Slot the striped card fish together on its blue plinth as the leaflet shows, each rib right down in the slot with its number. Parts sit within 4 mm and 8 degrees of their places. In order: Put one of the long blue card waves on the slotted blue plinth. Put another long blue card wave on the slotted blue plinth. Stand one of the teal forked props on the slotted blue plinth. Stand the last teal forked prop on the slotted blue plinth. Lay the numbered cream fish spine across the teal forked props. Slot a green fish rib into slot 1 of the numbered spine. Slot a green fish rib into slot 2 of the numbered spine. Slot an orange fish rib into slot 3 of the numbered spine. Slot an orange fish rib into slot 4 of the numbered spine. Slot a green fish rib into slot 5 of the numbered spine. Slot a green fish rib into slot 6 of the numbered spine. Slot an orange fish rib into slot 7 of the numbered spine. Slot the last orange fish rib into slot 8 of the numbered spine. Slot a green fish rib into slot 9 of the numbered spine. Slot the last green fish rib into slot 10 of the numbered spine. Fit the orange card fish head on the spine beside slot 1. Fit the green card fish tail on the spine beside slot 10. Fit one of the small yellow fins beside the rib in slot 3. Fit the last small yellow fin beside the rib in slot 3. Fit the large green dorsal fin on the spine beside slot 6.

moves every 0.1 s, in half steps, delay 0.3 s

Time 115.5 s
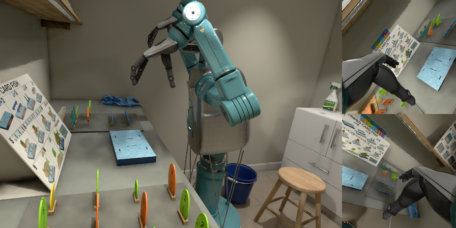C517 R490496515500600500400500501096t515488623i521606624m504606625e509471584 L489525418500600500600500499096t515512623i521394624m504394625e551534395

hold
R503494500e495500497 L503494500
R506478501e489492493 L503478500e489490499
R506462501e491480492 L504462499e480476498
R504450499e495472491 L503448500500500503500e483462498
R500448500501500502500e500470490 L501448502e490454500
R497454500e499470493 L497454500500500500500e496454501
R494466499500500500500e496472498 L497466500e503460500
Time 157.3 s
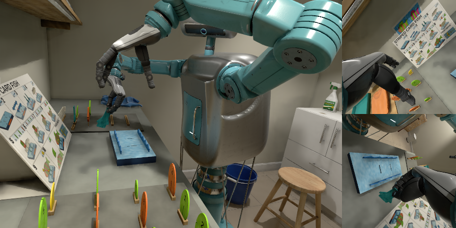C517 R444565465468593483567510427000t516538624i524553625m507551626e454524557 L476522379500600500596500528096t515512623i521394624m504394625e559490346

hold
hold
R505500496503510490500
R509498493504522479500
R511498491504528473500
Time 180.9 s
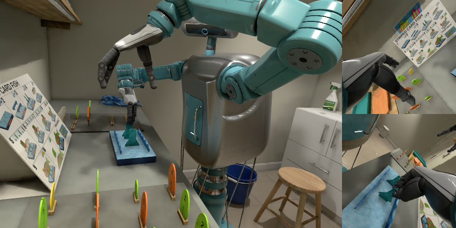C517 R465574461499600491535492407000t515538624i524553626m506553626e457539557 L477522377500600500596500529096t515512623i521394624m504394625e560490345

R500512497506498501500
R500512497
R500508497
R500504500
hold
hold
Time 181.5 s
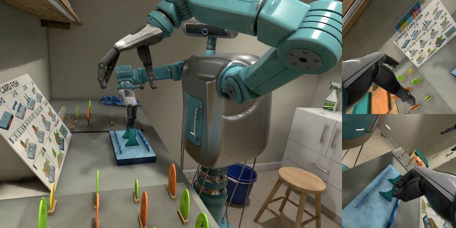C517 R465576461498600493536494407000t515538624i524553626m506553626e457540556 L477522377500600500596500529096t515512623i521394624m504394625e560490345

hold
Rt500502499i500499499m500499499
Rt499500500i500499500m500499500
Rt500499500i500501500m500501500
Rt500498500i500502500m500502500
Rt500498500i500503500m500503500
Rt500497500i500503500m500503500
Rt500497500i500506500m500506500
hold
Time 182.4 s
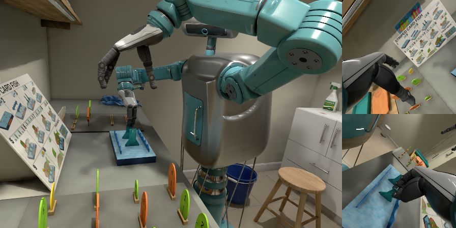C517 R465576461498600493536494407003t515536625i524554626m506554626e457540556 L477522377500600500596500529096t515512623i521394624m504394625e560490345

hold
Ri500501500
R500498500
R500496500
R498494501
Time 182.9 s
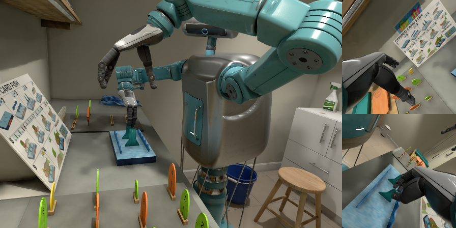C517 R465576461498600493536494407013t515533625i524560626m506561626e457540556 L477522377500600500596500529096t515512623i521394624m504394625e560490345

R498494501
R500494500
hold
hold
hold
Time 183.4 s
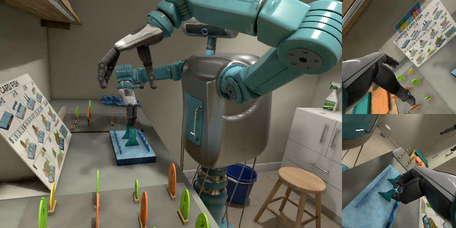C517 R464575461498600493536494407013t515533625i524560626m506561626e457539556 L477522377500600500596500529096t515512623i521394624m504394625e560490345

R500490503t500495500i500505500m500505500
R498478504500502500500
R487468510500506500500
R474466516502514499500
R451474526500524500500
R436486533499532498500
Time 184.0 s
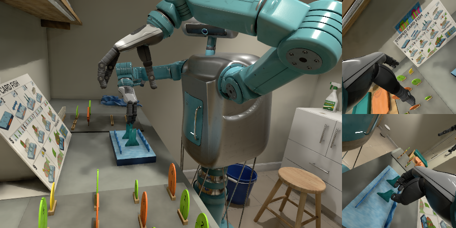C517 R464571462498600493534494406022t515529625i524565626m506565626e457537557 L477522377500600500596500529096t515512623i521394624m504394625e560490345

R427496537499538498500
R423500538500540500500
R424500540500538500500
R424500540500538500500e514486530
R423500538500538500500
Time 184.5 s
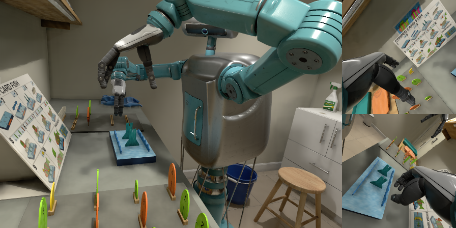C517 R447567470497600494506494400022t515528625i524565626m506566626e460534565 L477522377500600500596500529096t515512623i521394624m504394625e560490345

R423500538500540500500
R423498538500540500500
R424500540500540500500
R423500538500538500500
R423500538500538500500
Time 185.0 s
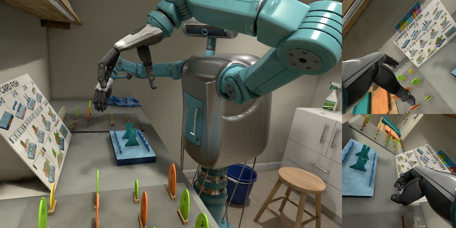C517 R429567479496600494474494404022t515528625i524565626m506566626e463532571 L477522377500600500596500529096t515512623i521394624m504394625e560491345

R423500538500538500500
R424500540500540500500
R425502537498540501500
R425502537498538501500
R423506538500538500500e492494486
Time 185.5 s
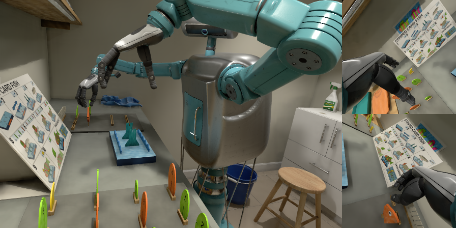C517 R407567491496600496440494420022t515528625i524565626m506566626e463531572 L477522377500600500596500529096t515512623i521394624m504394625e560491345

R423508538500540500500
R423510538500540500500
R424510540501538502500
R427512537501536502500
R434518532500534500500
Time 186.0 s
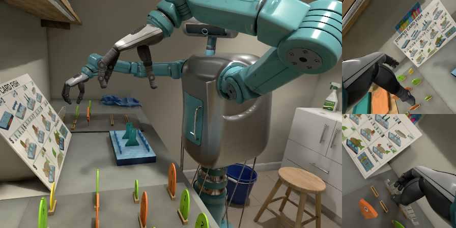C517 R387569501495600497416494447022t515528625i524565626m506566626e461531567 L477522377500600500596500529096t515512623i521394624m504394625e560490345

R447528524500526500500
R464536516501518502500
R481536508
R493528501
R500516500
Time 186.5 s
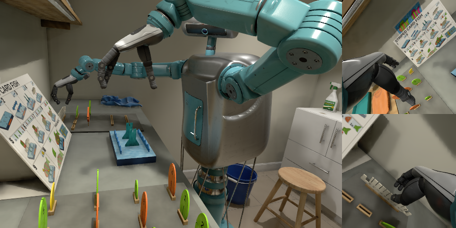C517 R372575509495600498405495471022t515528625i524565626m506566626e457533559 L477522377500600500596500529096t515512623i521394624m504394625e560490345

hold
hold
hold
R499506498500502500500t500506500i500494500m500494500
R499514498
R499522498t500506500i500494500m500494500
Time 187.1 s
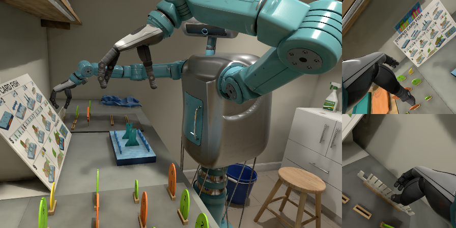C517 R371578509494600499404494471022t515528625i524565626m506566626e457534559 L477522377500600500596500529096t515512623i521394624m504394625e560490345

R499524498t500505500i500494500m500494500
R499522498t500505500i500494500m500494500
R499516498t500505500i500494500m500494500
R500508500498500501500t500505499i500494499m500494499
R500502500t500501499i500498499m500498499
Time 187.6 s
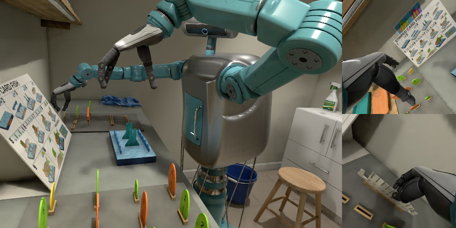C517 R371583509494600499404494472006t515536625i524557626m506557626e457536558 L477522377500600500596500529096t515512623i521394624m504394625e560490345

Rt501505498i499498499m500498498
hold
hold
hold
hold
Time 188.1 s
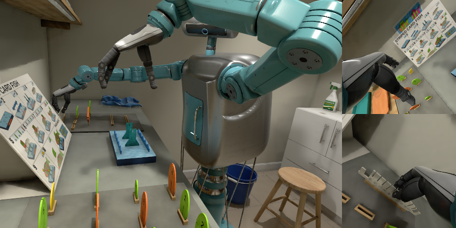C517 R371584509494600498404493472000t515538624i524553626m506553625e457537558 L477522377500600500596500529096t515512623i521394624m504394625e560490345

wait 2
R500498500
R500496500
R501488502
R501480502
R503468500e497480505
R506460501
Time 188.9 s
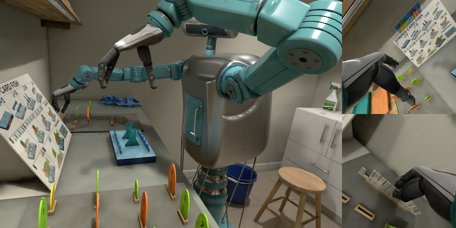C517 R371583509494600498404494472000t515538624i524553626m506553625e457537558 L477522377500600500596500529096t515512623i521394624m504394625e560490345

R520452502
R535446503499498498500
R555442505500496497500
R571442505502494499500
R581444505502494499500
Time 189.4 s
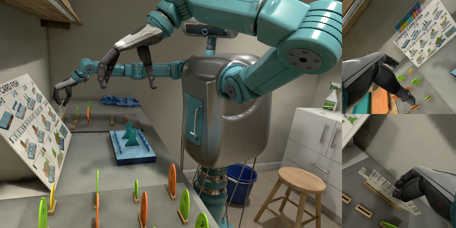C517 R375572509494600498404493472000t515538624i524553626m506553625e458532562 L477522377500600500596500529096t515512623i521394624m504394625e560490345

R582446507499494498500
R577450507499494498500
R571454505e526476536
R552466505500498497500
R535478503500498497500
